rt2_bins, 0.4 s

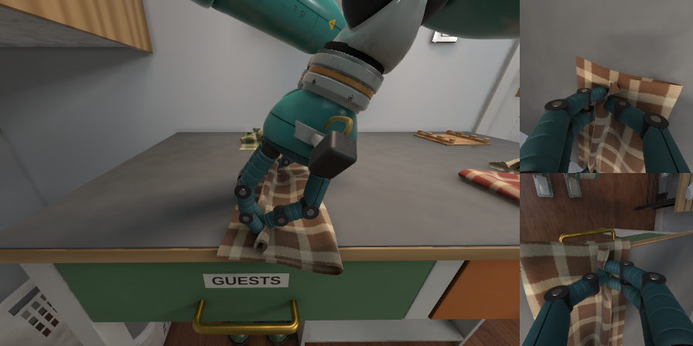R 371 -4 197, 2 40 -92, 3 92 40, 0, tips 0 -4 142, 12 5 145, -12 6 144. L 552 -33 197, 1 40 -92, -2 -92 -40, 0, tips 0 4 142, 12 -8 145, -12 -5 144. Base. Head 0 25. Camera 191 -1 343, 91 0 -42, 0 -100 0

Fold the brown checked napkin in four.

0 128 128 125 124 128 128 255 128 128 128 128 128 128 128 128 128 128 128 124 124 128 128 255 128 128 128 128 128 128 128 128 128 128 128 128 128 128
